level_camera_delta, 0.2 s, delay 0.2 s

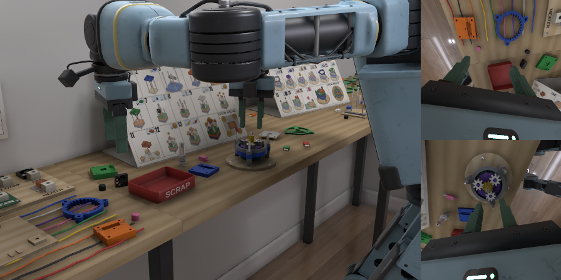R 105 312 1127, 0 100 0, 97 0 -23, 33. L -188 268 847, 0 100 0, -43 0 90, 80. Base. Camera 429, 0 30 95, 100 0 0

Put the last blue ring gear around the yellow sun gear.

R500500500500500500500 L434578510500484501515 B500500500
